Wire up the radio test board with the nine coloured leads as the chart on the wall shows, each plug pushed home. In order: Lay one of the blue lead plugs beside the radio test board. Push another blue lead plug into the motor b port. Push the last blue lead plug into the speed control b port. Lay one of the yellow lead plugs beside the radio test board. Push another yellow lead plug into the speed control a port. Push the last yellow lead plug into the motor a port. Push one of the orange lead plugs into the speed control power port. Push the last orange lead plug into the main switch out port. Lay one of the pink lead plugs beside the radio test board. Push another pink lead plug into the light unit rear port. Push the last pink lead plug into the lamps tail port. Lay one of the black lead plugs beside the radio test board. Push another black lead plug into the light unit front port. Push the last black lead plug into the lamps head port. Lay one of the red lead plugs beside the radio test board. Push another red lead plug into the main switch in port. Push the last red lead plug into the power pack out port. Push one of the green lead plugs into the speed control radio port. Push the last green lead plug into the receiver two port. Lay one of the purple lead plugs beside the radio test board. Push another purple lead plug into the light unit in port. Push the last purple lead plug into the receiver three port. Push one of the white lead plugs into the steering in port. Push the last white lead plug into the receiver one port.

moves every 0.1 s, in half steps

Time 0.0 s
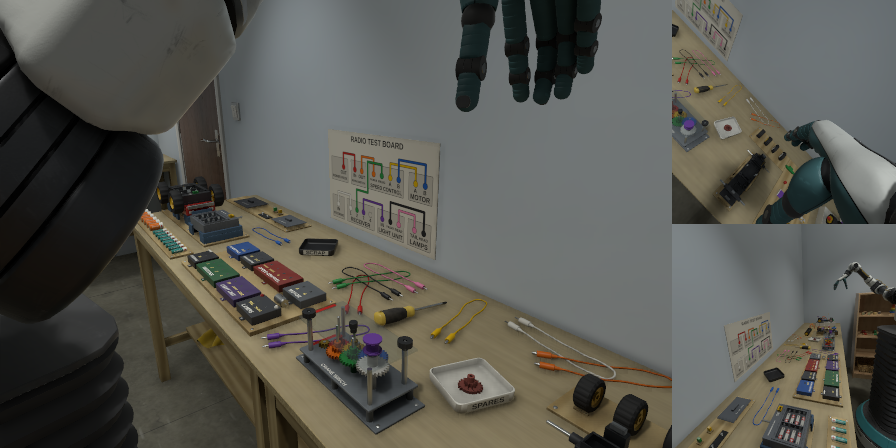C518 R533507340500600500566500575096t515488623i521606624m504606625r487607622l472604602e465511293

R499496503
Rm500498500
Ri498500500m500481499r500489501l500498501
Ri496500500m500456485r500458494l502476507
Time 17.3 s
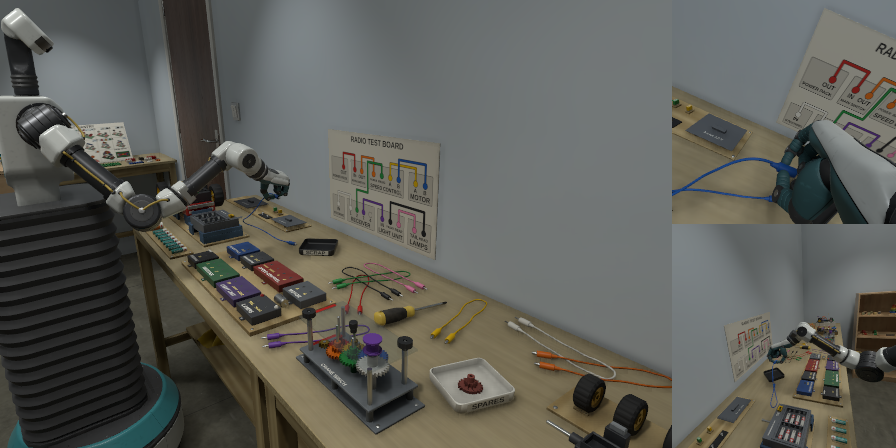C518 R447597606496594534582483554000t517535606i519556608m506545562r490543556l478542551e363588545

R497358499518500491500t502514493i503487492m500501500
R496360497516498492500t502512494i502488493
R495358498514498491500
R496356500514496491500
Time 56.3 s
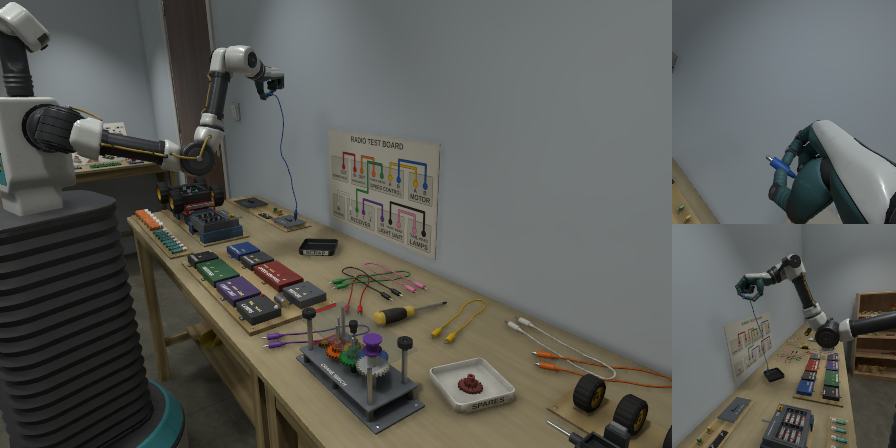C518 R445517635510586551540450577000t522536606i519556608m507545562r490543556l478542551e396556568

R531494518473466444500t502524484i505479484
R531496518476464445500
R530496517476464445500
R530496517479462446500
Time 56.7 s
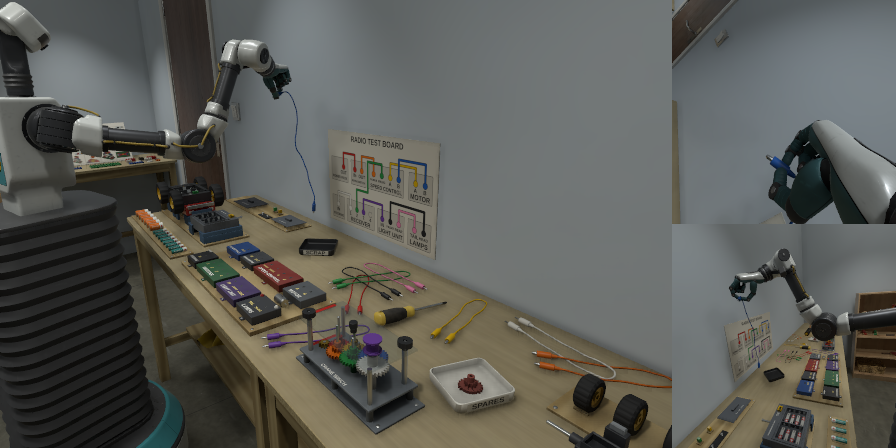C518 R453516639531586541501457590000t522536606i519556608m507545562r490543556l478542551e396547574

R529496515479462446500
R529498515481460447500
R529498515481460447500
R528500513485462450500
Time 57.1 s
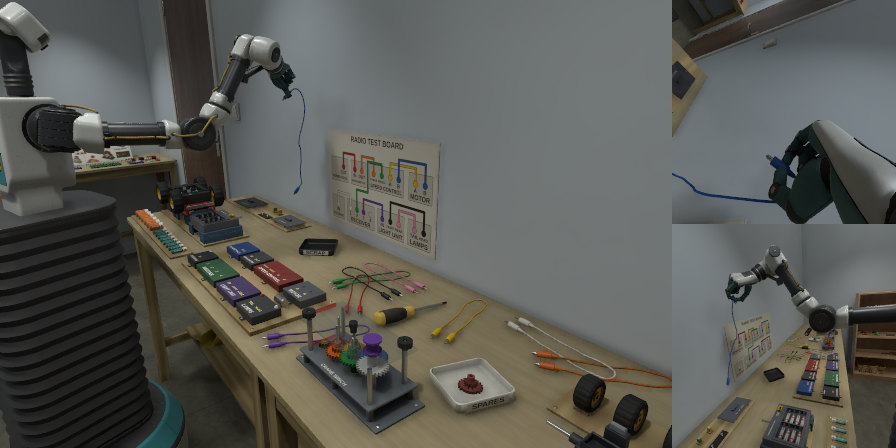C518 R461517642550577541463475590000t522536606i519556608m507545562r490543556l478542551e396538576

R525498510487464455500t500521486i505480485
R519498507491470462500t500522485i505479484
R515496504492476470500t500518488i504482487l501500499
R507498501496486482500t500514492i503486491m500501498r500501499l500500499
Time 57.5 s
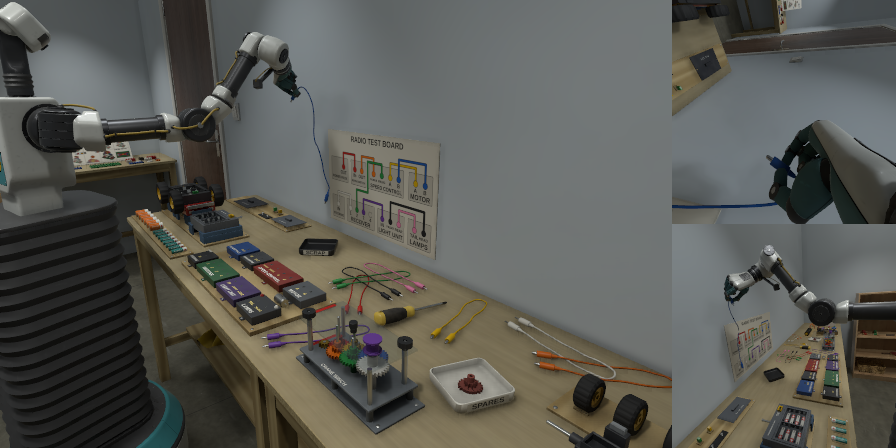C518 R466517644558566547443492581000t521536606i519556608m507545562r490544555l478542550e396532577

R500496500t499510494i502489493m500501499
R496496500
Rm500500501r500499500l501500500
hold
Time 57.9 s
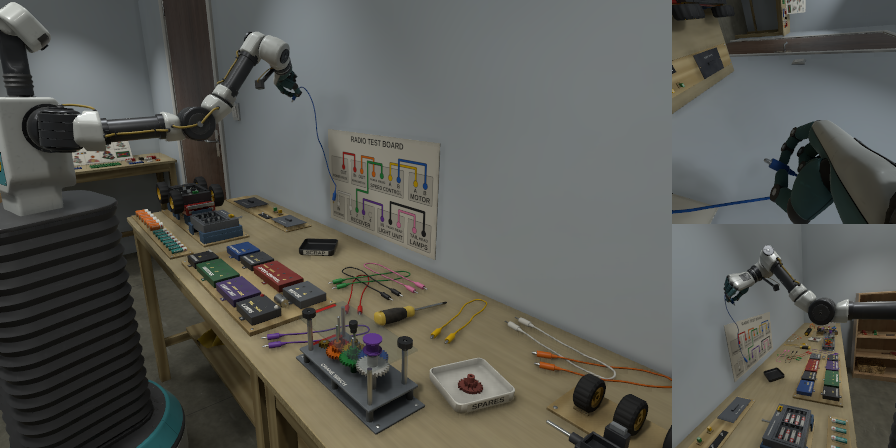C518 R466517644558566548442493581001t519535606i522556608m506546562r490544555l478542550e396531577

hold
hold
hold
hold
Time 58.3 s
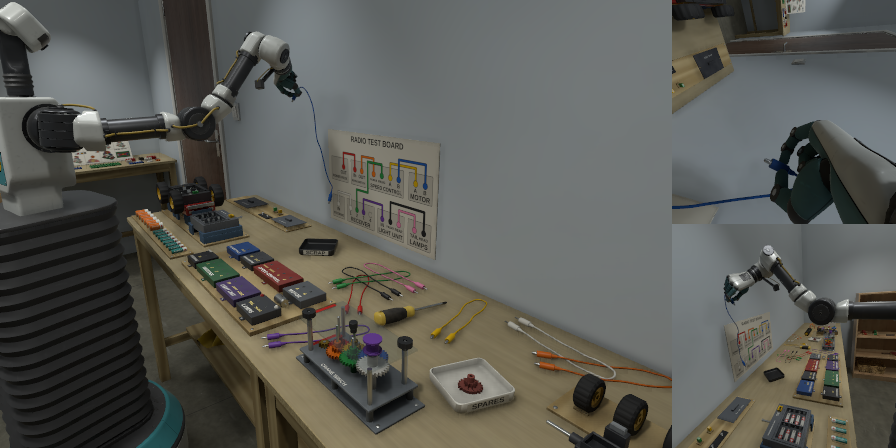C518 R466516644558566548442493581001t519535606i522556608m506546562r490543555l478542550e396531577

B500499498
B502495487
B504488470
B507480453
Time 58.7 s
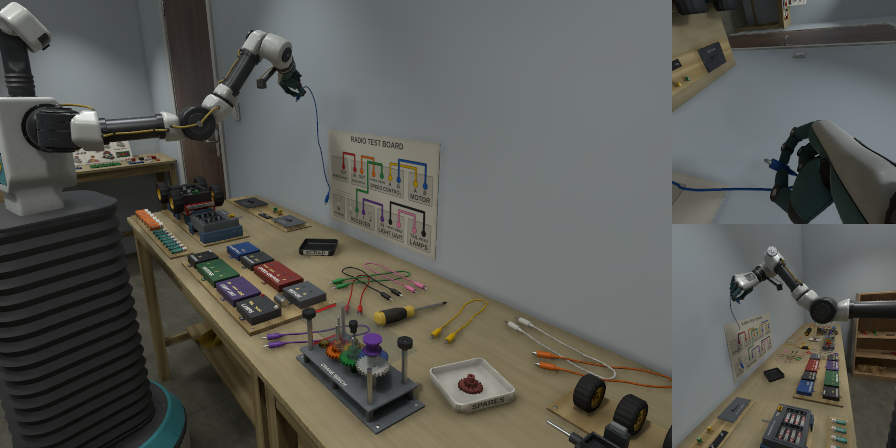C518 R470516637561566545445493583001t519535606i522556608m506546562r490543555l478542550e399531572

B508474442
B508472437
B508474438
B507478446
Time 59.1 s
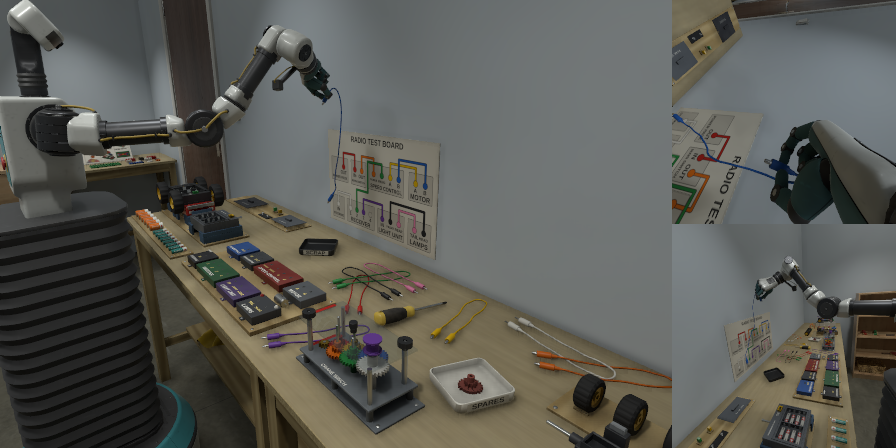C518 R494517597567566534461493592001t519535606i522556608m506546562r490543555l478542550e410531547

Rt502511494i499488492r500500501l500499501 B505484461
B502492481
hold
Ri501490493
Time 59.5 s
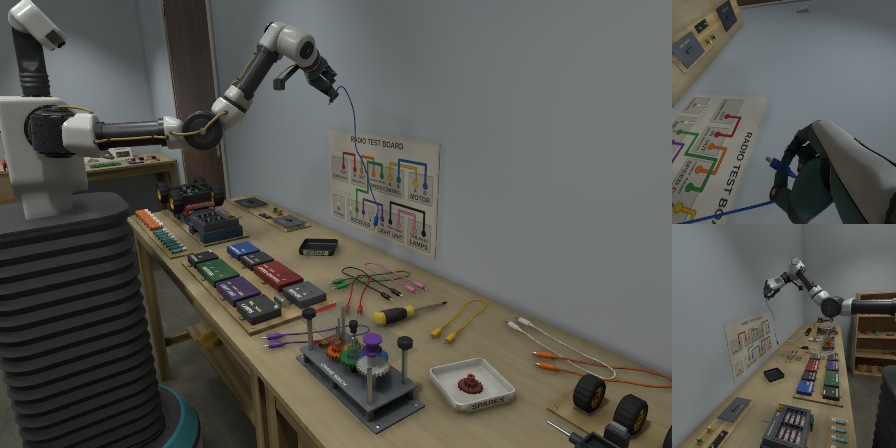C518 R498516581570566529467493594001t520535606i519556608m506546562r490543556l478541551e413531537

hold
hold
hold
hold
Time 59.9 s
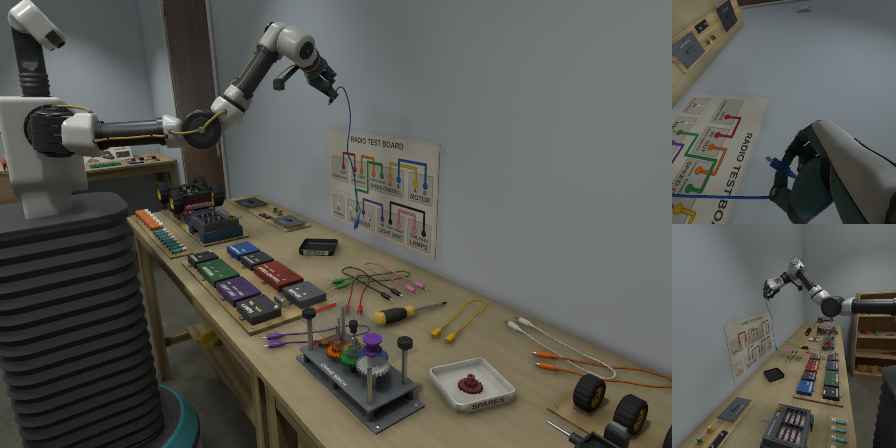C518 R499517581569566529467493594001t520535606i519556608m506546562r490543556l478541551e413531537

hold
hold
hold
hold
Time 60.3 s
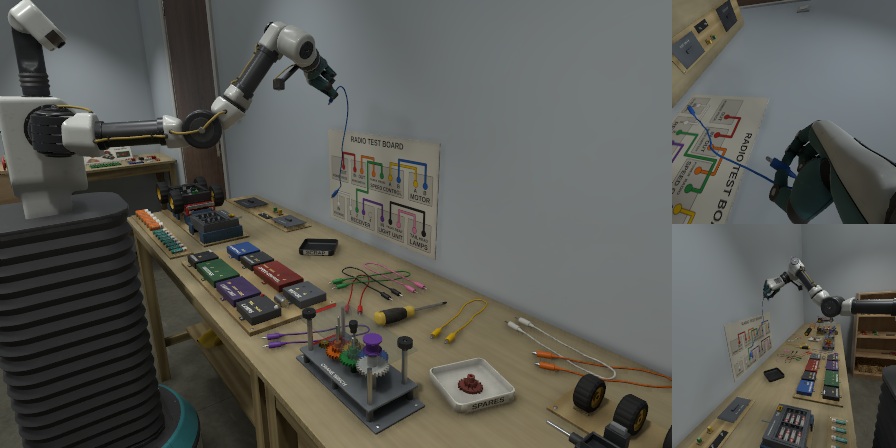C518 R499516582570566529467493594001t520535606i519556608m506546562r490543556l478541551e413531537

hold
hold
hold
hold
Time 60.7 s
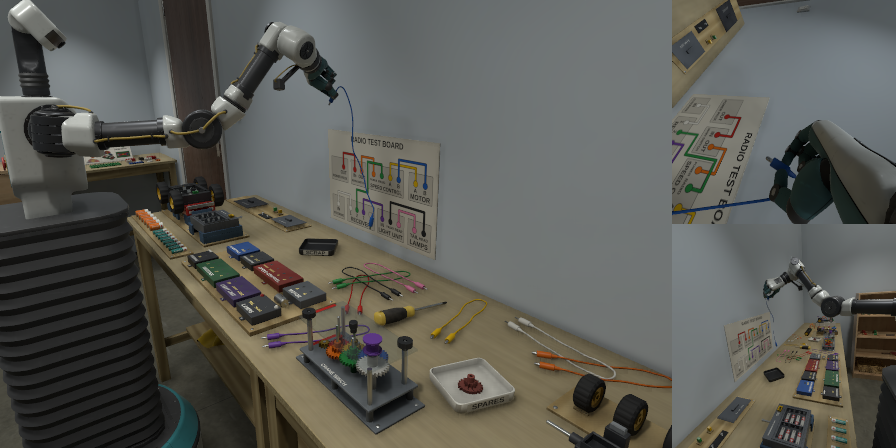C518 R499517581570566529467493594001t520535606i519556608m506546562r490543556l478541551e413531537

hold
R502498504510500493500
R511500508520498486500
R518502509530498479500
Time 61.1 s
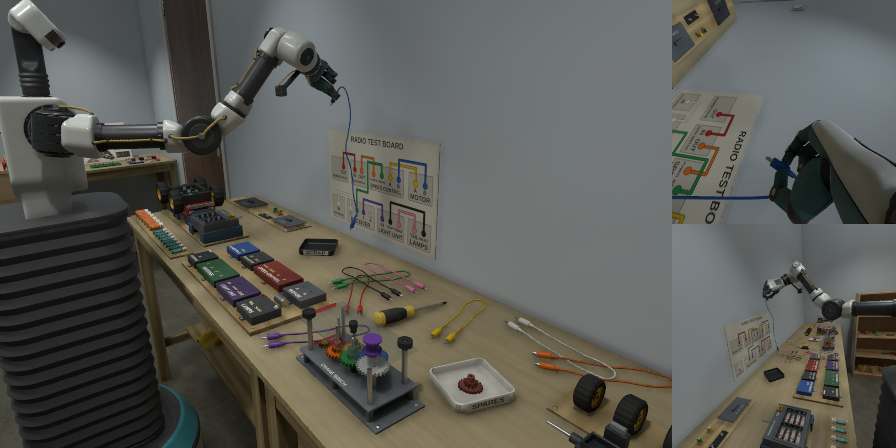C518 R500517582572561533466488593001t520535606i519556608m506546562r490543556l478541551e413535535

R521500512533500477500t500511495
R520502510534500479500t500512494i503488492
R519502511531500481500i503489493
R513500509524502486500
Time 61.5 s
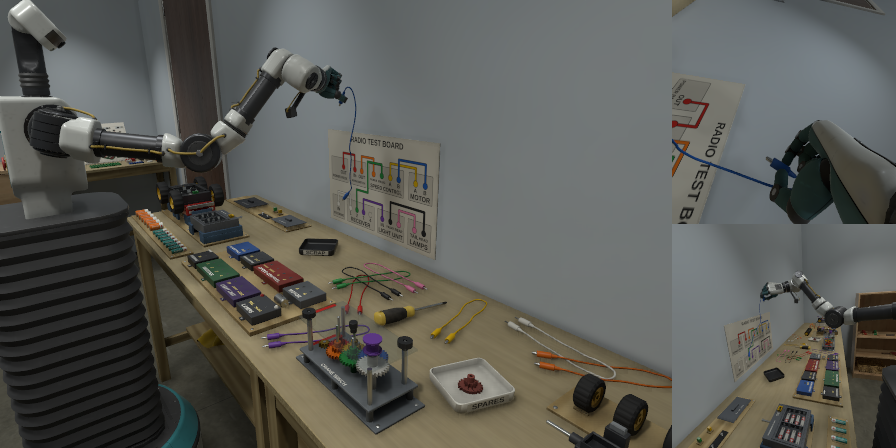C518 R506517585580539546463471588001t520535606i519556608m506546562r490543556l478541551e413545530

R509500509519502489500
R503498505512502492500t500515493i503486491
R501496502t501517491i504484489
Rt501519489i504482487
